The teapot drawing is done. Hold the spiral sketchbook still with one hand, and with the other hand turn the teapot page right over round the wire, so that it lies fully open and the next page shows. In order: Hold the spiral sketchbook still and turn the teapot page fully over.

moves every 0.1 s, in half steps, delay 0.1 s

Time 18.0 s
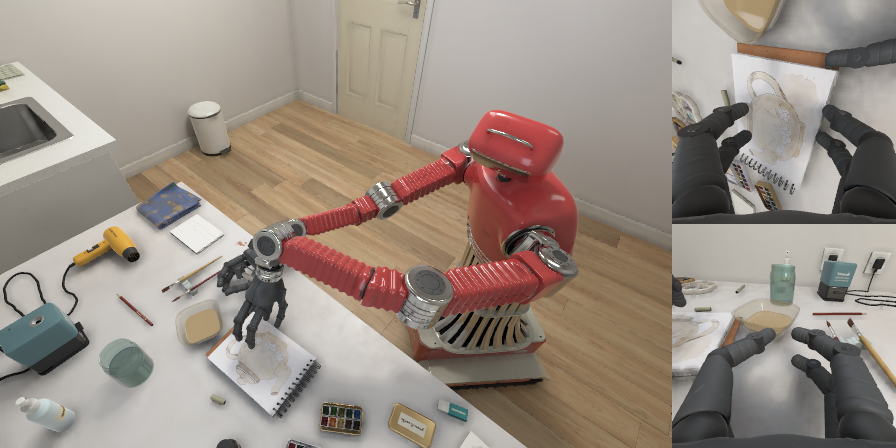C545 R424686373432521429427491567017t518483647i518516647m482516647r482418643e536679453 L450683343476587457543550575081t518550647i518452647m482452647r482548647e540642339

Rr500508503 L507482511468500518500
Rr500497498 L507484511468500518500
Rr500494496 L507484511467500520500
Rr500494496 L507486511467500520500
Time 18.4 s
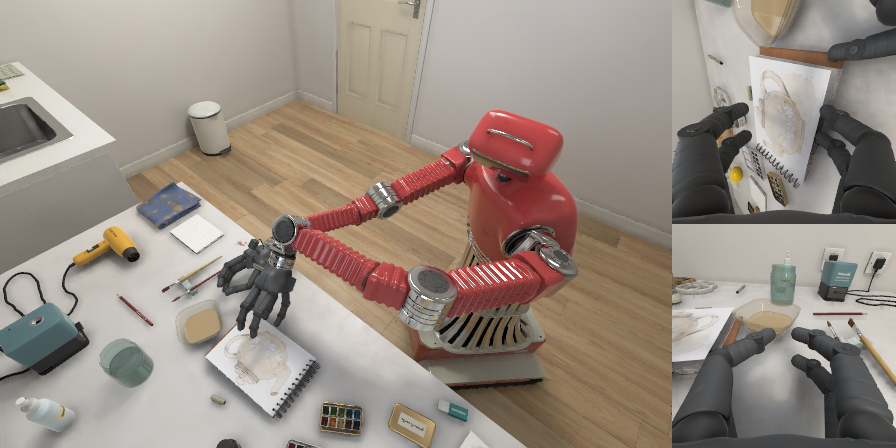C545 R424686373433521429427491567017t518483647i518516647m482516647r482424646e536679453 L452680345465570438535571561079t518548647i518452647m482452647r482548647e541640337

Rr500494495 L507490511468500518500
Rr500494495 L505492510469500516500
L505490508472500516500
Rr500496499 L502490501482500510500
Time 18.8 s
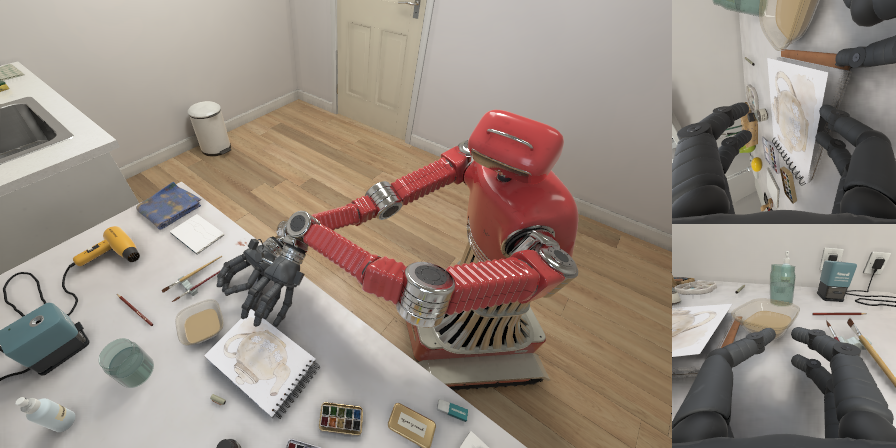C545 R424686373432520429427491568017t518483647i518516647m482516647r482419643e536679453 L453677347457549424525587542079t518547647i518452647m482452647r482548647e541640339

Rr500503503 L497490493495498504500t500498500
Rr500506505 L495490490507498497500t500502500
L494492487511500493500
Rr500508505 L495494490509500496500
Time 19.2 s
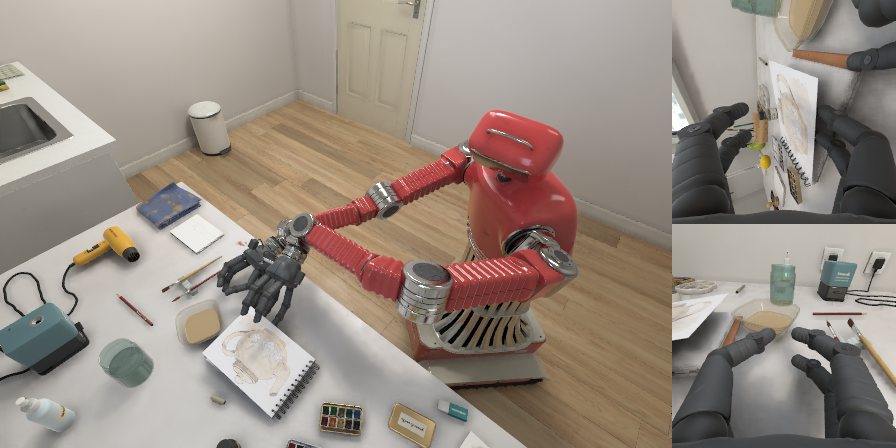C545 R424686373433521429427491567017t518483647i518516647m482516647r482419643e536679453 L452675346456543421521591537077t518546647i518452647m482452647r482548647e540639340

Rr500508504
Rr500508503
Rr500499499 L502496501
Rr500494496 L503494499t500499500i500501500m500501500r500499500
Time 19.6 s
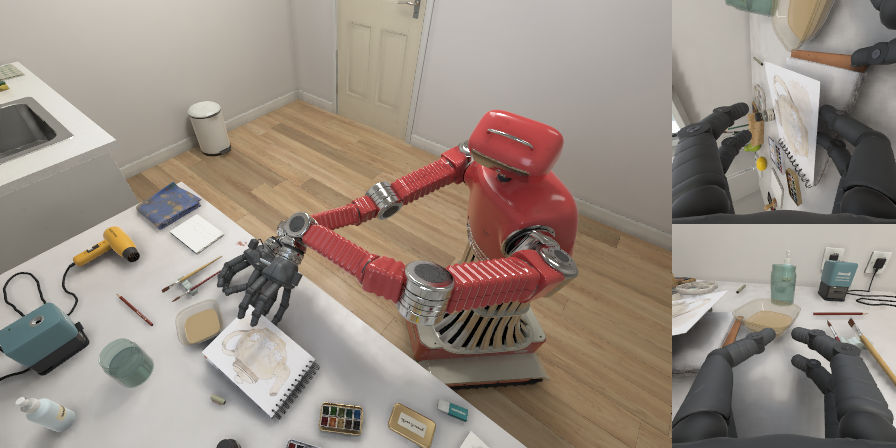C545 R424686373433521429426491567017t518483647i518516647m482516647r482424647e536679453 L451675345456547423523589541079t518547647i518452647m482452647r482548647e541639340

L507488497504496505500t500495500i500505500m500505500r500495500
Rr500494495 L510480495509490512500t500492500i500508500m500508500r500492500
Rr500493495 L514474492515486521500t500490500i500511500m500511500r500489500
L515470490519484526500t500490500i500511500m500511500r500488500
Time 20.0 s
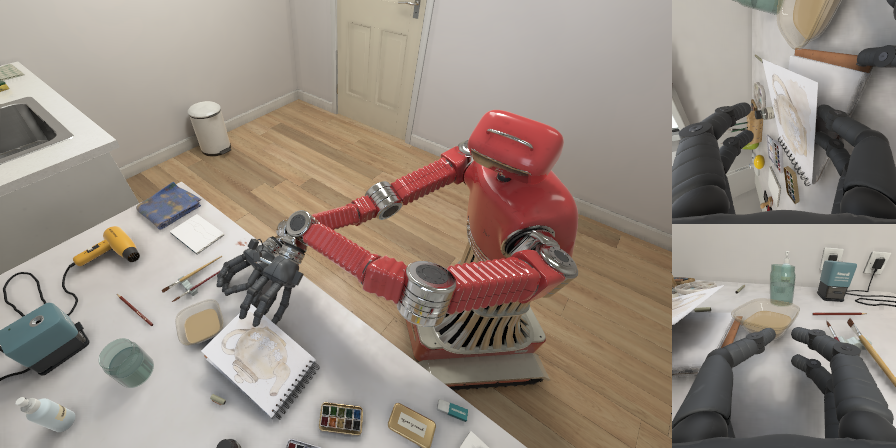C545 R424686373432521429427491567017t518483647i518516647m482516647r482421644e536679453 L452673345457547423518588544071t518543647i518456647m482456647r482545647e541638339

L516470489519482526500t500490500i500512500m500512500r500488500
Rr500500502 L516472489519482526500t500489500i500512500m500512500r500488500
Rr500506505 L517474487522482525500t500489500i500511500m500511500r500489500
L518474485522482525500t500491498i500512497m500512497r500487497
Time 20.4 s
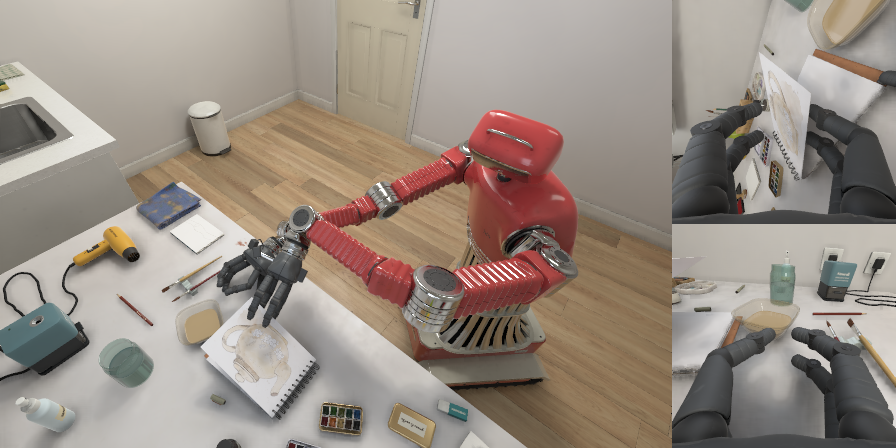C545 R424686373432521429427491567017t518483647i518516647m482516647r482417642e536679453 L455668343457550424495582557045t518531647i518469647m482469647r482531647e543637334

Rr500509505 L517476487523484523500t500499500i500501500m500501500r500499500
Rr500510504 L519476488523482523500t500499500i500501500m500501500r500499500
Rr500509503 L523474486524482522500t500492498i500511497m500511497r500489497
Rr500502500 L523474486524482522500t500499500i500501500m500501500r500499500
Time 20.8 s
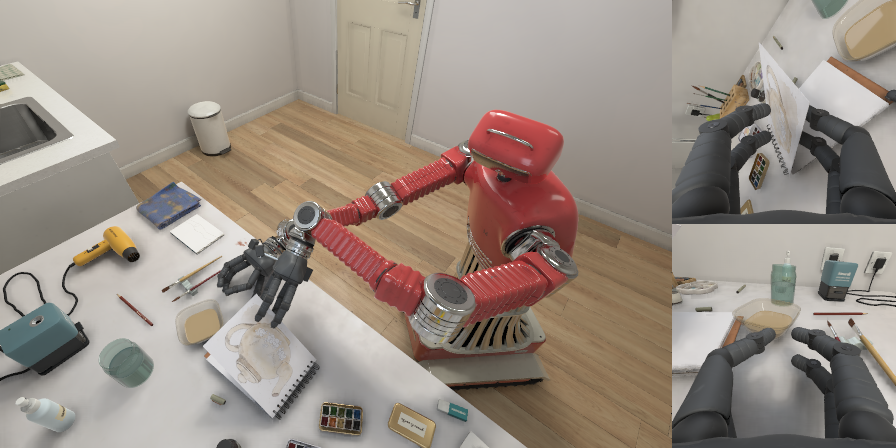C545 R424686373433521429426491567017t518483647i518516647m482516647r482423646e536679453 L459663340457555428472568568032t518524647i518476646m482476646r482524646e546636329

Rr500497497 L525472482525482520500e521482473
Rr500491495 L529474483527482517500i500494502m500494502e525476473
Rr500488494 L534472483527482517500
Rr500484492 L532476482527480517500e525488471
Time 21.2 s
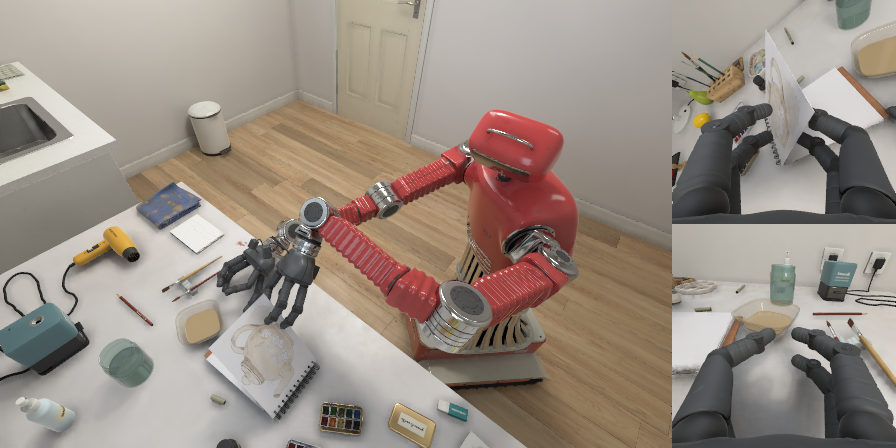C545 R424686373433521429427491567017t518483647i518516647m482516647r482426646e536678453 L465658336458562433454548574028t518523646i518478646m482478646r482522646e551633323

Rr500487493 L534476479527478514500e529480471
Rr500490495 L540476477527478514500e532476470
Rr500496499 L543480475526478516500e537478466
Rr500504504 L546484474526476516500e541480464
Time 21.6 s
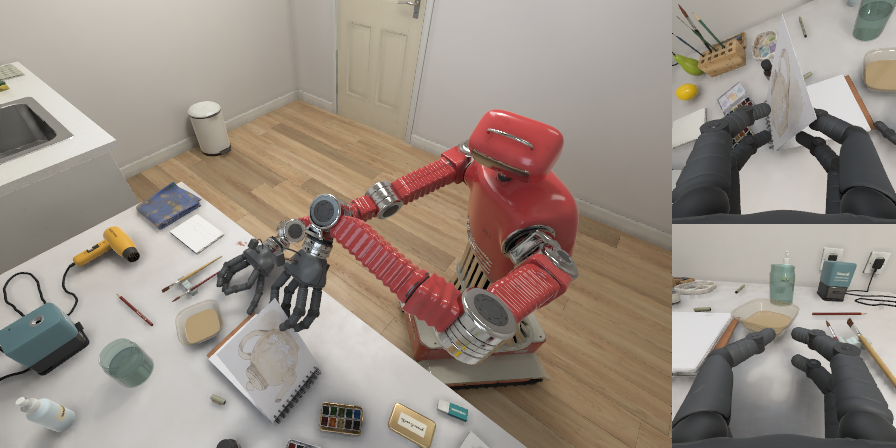C545 R424686373432521429427491567017t518483647i518516647m482516647r482415641e536678453 L472653332460569440438527573030t518523646i518477647m482477647r482523646e557629316

Rr500509506 L547488472521476515500e542482465
Rr500511506 L550488467520474517500
L548494466517472518500
Rr500507503 L545498469516472519500
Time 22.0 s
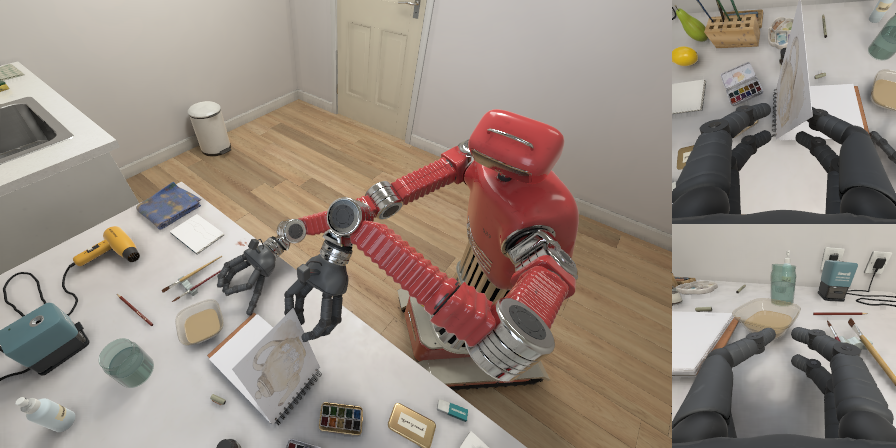C545 R424686373433521429426491567017t518483647i518516647m482516647r482418644e536678453 L482651326461574445423507563030t518523646i518477647m482477647r482523646e566626308

L544502470514472520500
L544506466513472522500
L543512463510472522500
L546518462510474522500
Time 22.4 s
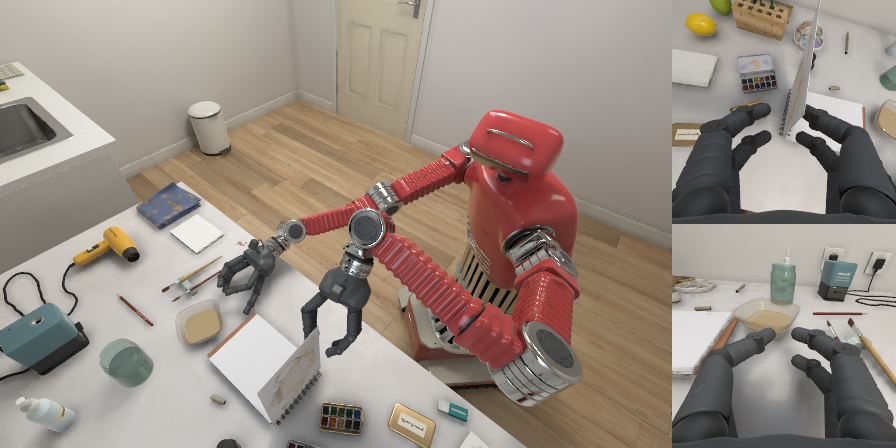C545 R424686373432521429427491567017t518483647i518516647m482516647r482425647e536678453 L492652320461574445412487545030t518523646i518477647m482477647r482523646e574630300

L545522464509474524500
L542526465511474525500
L539528470511474525500
L535528472511474525500
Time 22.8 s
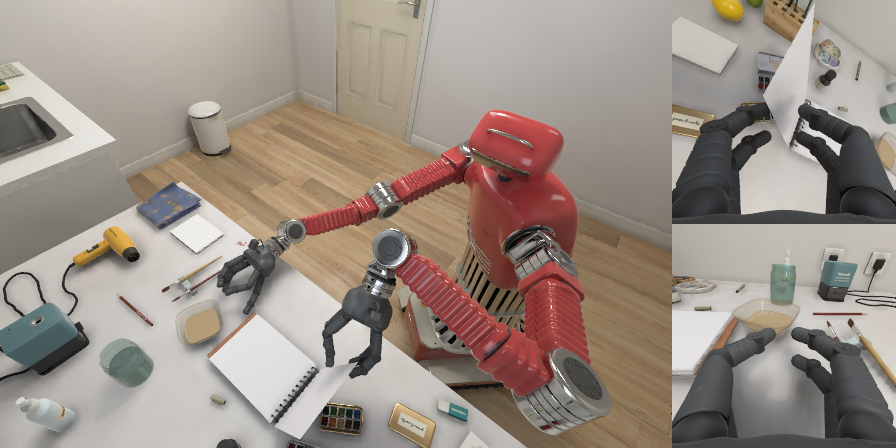C545 R424686373432521429427491567017t518483647i518516647m482516647r482425647e536678453 L501658312459570442409468526030t518523646i518477647m482477647r482523646e583636292

L532532475511474525500
L528532477512474523500
L526534481512474523500
L523536481513476524500
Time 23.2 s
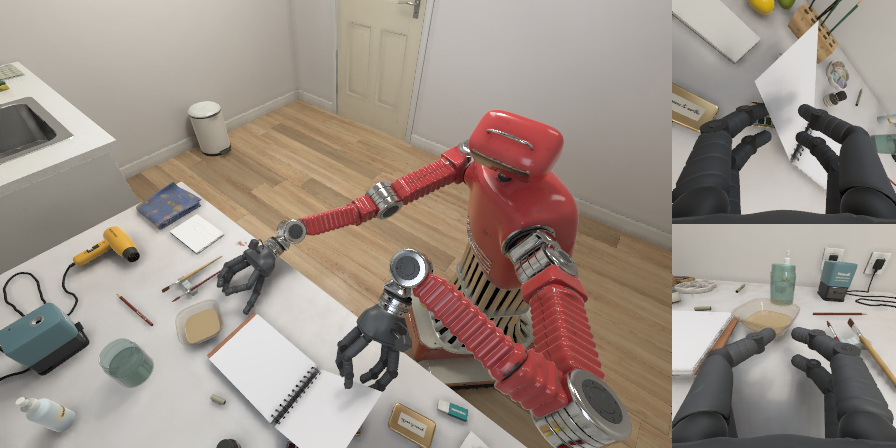C545 R424686373432521429427491567017t518483647i518516647m482516647r482425647e536678453 L508665306457567439414450505030t518523646i518477647m482477647r482523646e590643287

L522538483513476524500
L518536485515474525500
L516534489513476524500
L515534490514478523500
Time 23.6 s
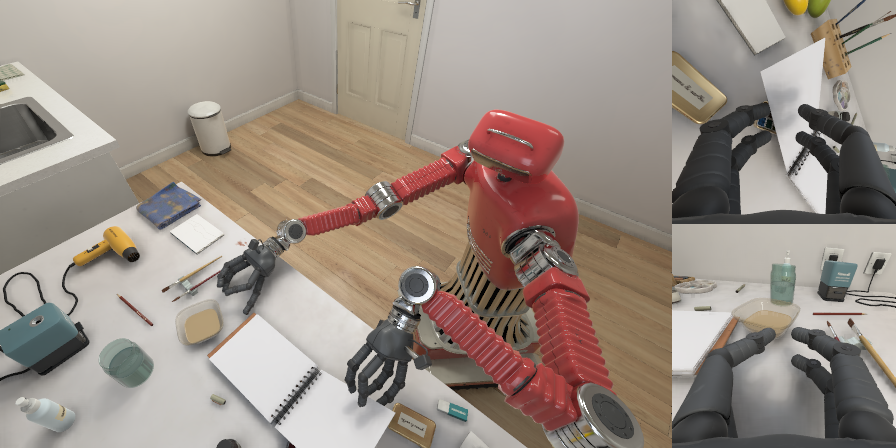C545 R424686373432521429427491567017t518483647i518516647m482516647r482425647e536678453 L512673302456565438426435484030t518523646i518477647m482477647r482523646e596648284

L512530491514480520500e516510493
L509524494511484516500e512504496
L505516496508488510500
L504512498508492507500
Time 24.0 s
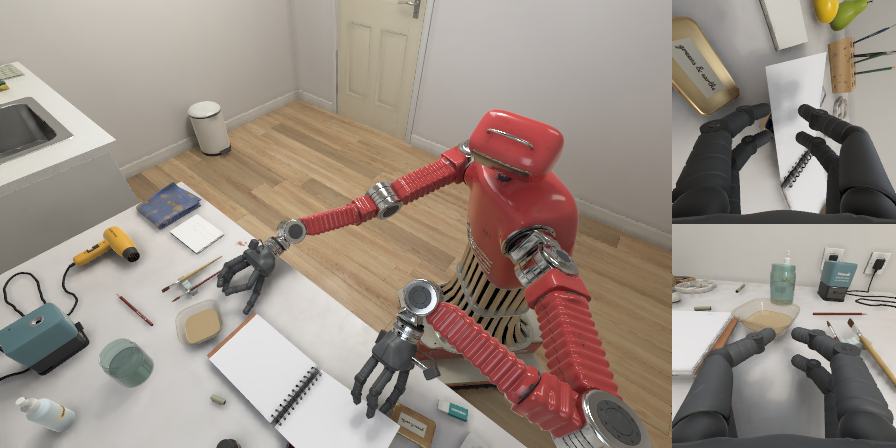C545 R424686373432521429427491567017t518483647i518516647m482516647r482425647e536678453 L514680301456564437440427468030t518523646i518477647m482477647r482523646e600651282

L503504499
hold
hold
hold
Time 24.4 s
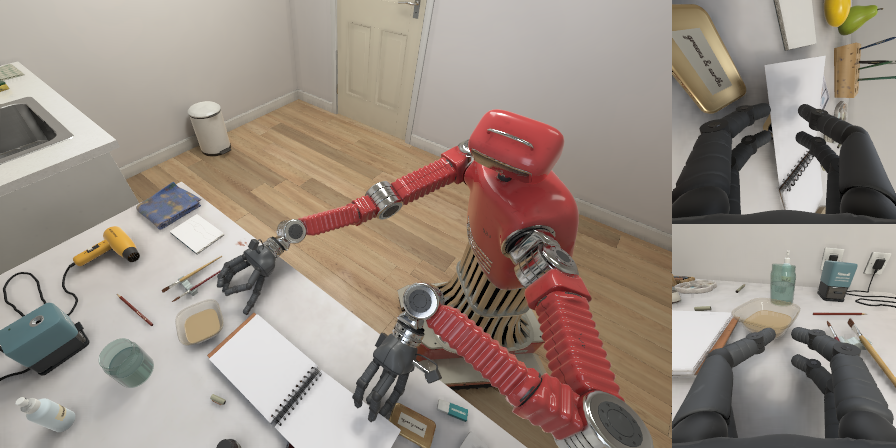C545 R424686373432521429427491567017t518483647i518516647m482516647r482425647e536678453 L515682300456565438443426463030t518523646i518477647m482477647r482523646e601652282

R501482503t500487500i500513500m500513500r500540501 L510496511t500504500i500496500m500496500r500504500
R501466505t500484500i500517500m500517500r500542499 L519494526t500507500i500493500m500493500r500508500
R505446515t500482500i500518500m500518500r500531497 L531488542t500510500i500490500m500490500r500510500
R511434525t500487500i500515500m500515500r500505497 L539478552t500511500i500489500m500489500r500511500
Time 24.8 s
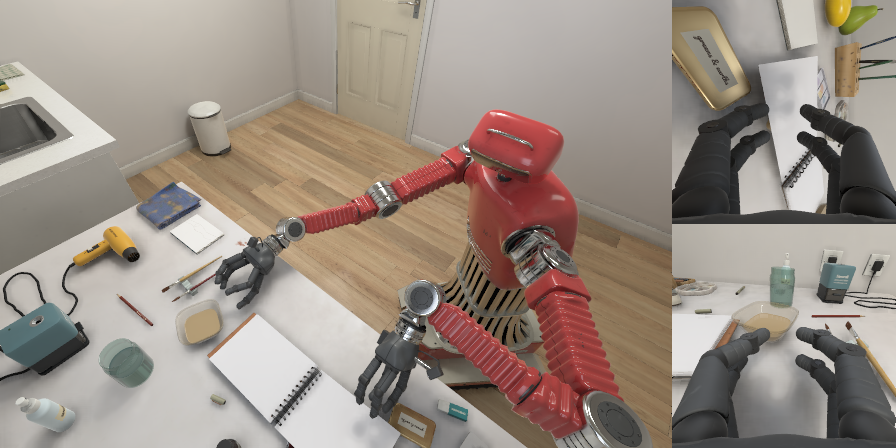C545 R424683373432521429427491567036t518474647i518525647m482525647r482455650e536678454 L516682303456565438443426464036t518526647i518474647m482474647r482526646e600651282

R519428542t500488500i500513500m500513500r500493499 L539450552t500511500i500488500m500488500r500512500
R527430556t500489500i500512500m500512500r500489500 L534428544t500511500i500488500m500488500r500512500
R531438561t500489500i500512500m500512500r500488500 L522418530t500511500i500488500m500488500r500512500e487450513
R532446559t500489500i500512500m500512500r500488500 L512416514500498500500t500511500i500488500m500488500r500512500e502432513
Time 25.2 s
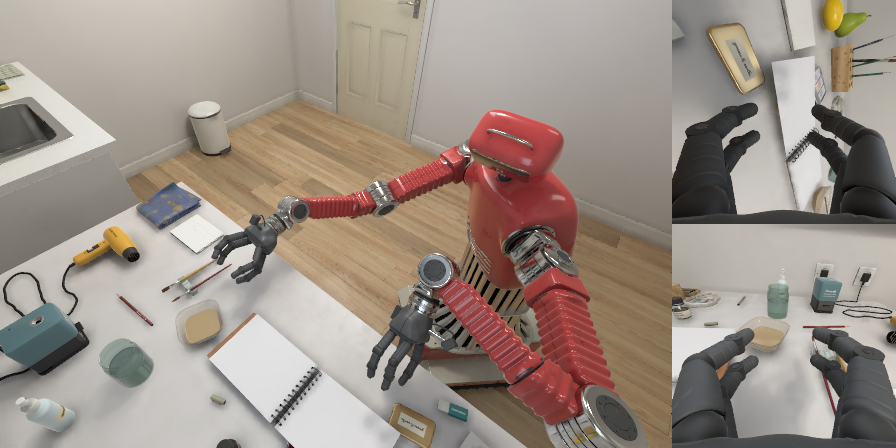C545 R427669382432521429427491567069t518457647i518542647m482542647r482458647e534684462 L524672313456565438443426464063t518540647i518461647m482461647r482539646e596647284

R529452553t500489500i500512500m500512500r500488500 L508420507t500511500i500488500m500488500r500512500e506436513
R524458542t500489500i500512500m500512500r500488500 L505434503t500512500i500488500m500488500r500512500e507452511
R516466531t500488500i500512500m500512500r500488500 L503452499t500512500i500488500m500488500r500512500e506466509
R511476521t500489499i500512499m500512499r500489499 L500466500t500511500i500488500m500488500r500512500e501482505
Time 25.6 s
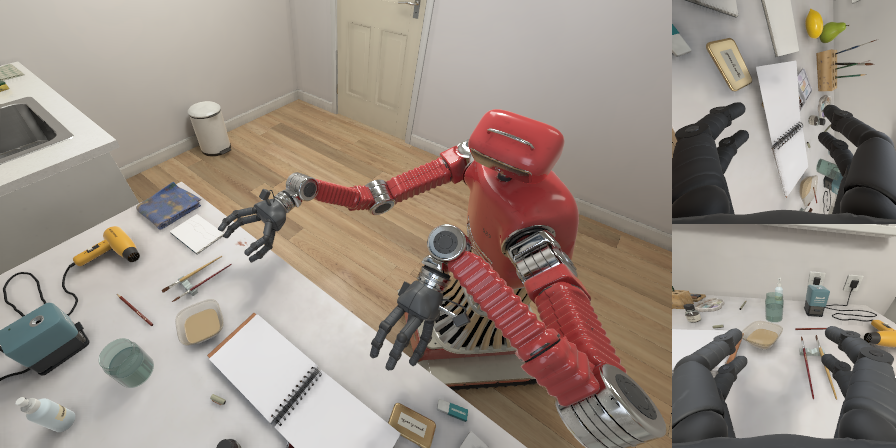C545 R433659393432521429427490567097t518444647i518556647m482556647r482443647e534689470 L526657316456565438443426463091t518554647i518447647m482447647r482553647e597634286

R508482510t500489499i500511499m500511499r500489499 L502478501t500511500i500488500m500488500r500512500e501490503
Rt500491500i500510500m500510500r500490500 Lt500510500i500489500m500488500r500511500e502496501
Rt500493500i500507500m500507500r500493500 Lt500508500i500491500m500491500r500509500
Lt500505500
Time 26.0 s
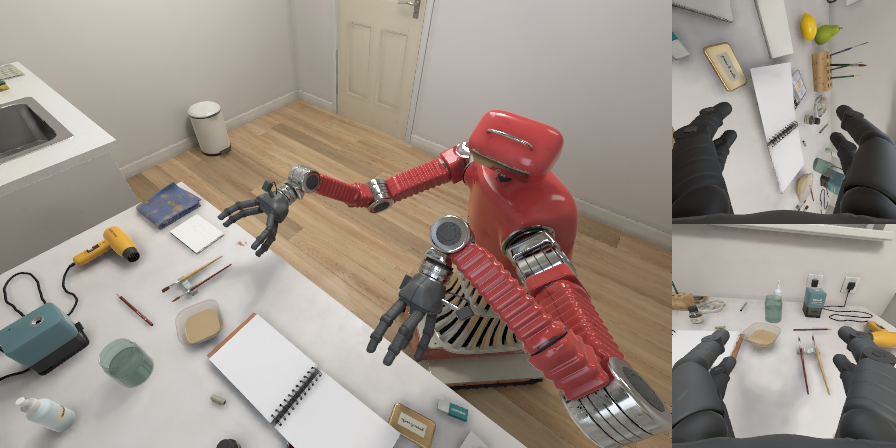C545 R434656396432521429427491567126t518429646i518571646m482571646r482429647e533689472 L526652316456565438443426463121t518569647i518431647m482431647r482569647e597632287

Lt500503500i500498500m500498500
hold
hold
hold
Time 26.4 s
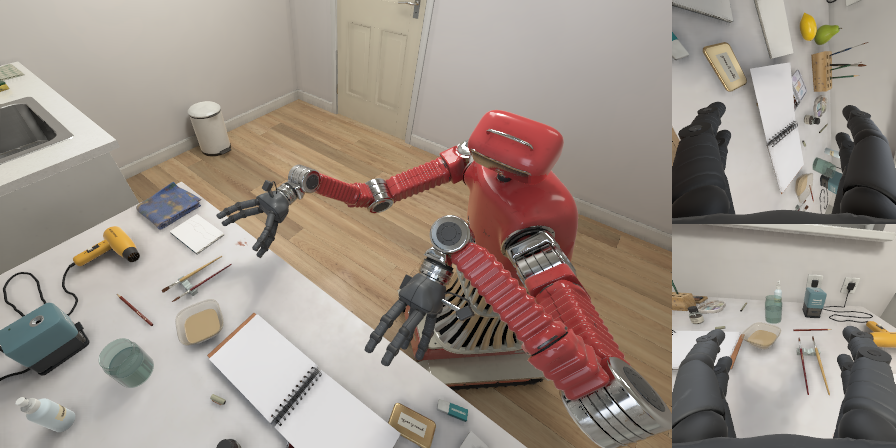C545 R434656396432521429427491567126t518426646i518574647m482574647r482426647e533689472 L526652316456565438443426463126t518574647i518426647m482426647r482574647e598632287

hold
hold
hold
hold
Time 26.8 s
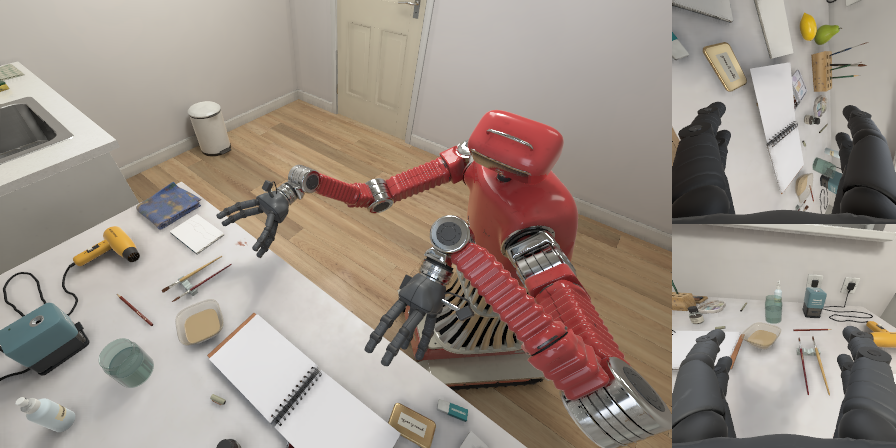C545 R434656396432521429427491567126t518426646i518574647m482574647r482426647e533689472 L526652316456565438443426463126t518574647i518426647m482426647r482574647e597632287

R502496501
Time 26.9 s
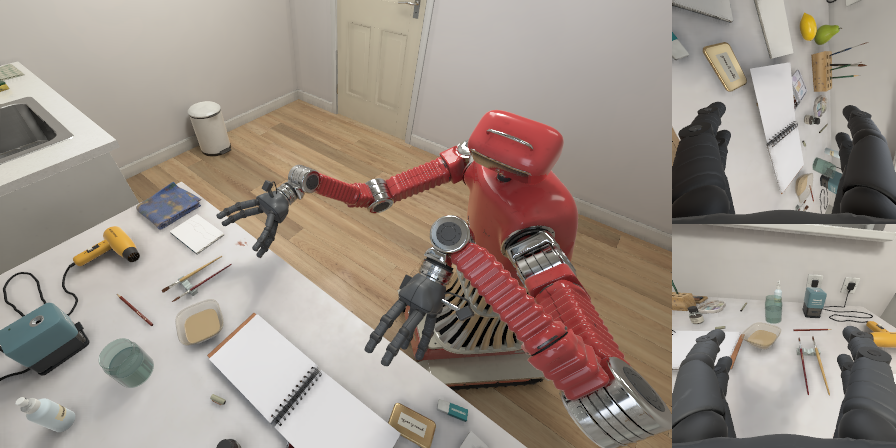C545 R434656396432521429427491567126t518426646i518574647m482574647r482426647e533689472 L526652316456565438443426463126t518574647i518426647m482426647r482574647e597632287

done
